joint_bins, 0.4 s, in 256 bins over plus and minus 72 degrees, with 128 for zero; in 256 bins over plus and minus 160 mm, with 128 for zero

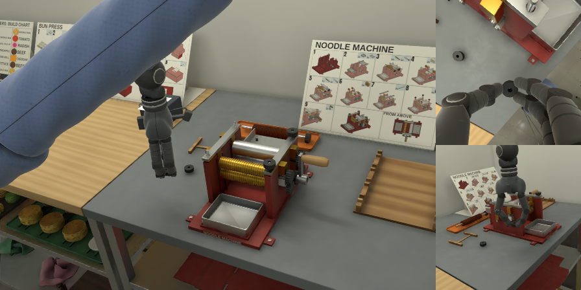R joints 0 121 -11 135 -60 14 -44, 448 -535 130, 1 1 -100, -100 1 -1, 17, tips 0 -20 175, 15 19 177, -15 19 178. Torso joints 660. Base. Camera -506 -666 760, 85 -1 -52, -7 -99 -11

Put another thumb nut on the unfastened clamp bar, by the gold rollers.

142 137 118 124 129 140 55 3 128 130 128 128 126 127 128 126 128 128 128 128 128
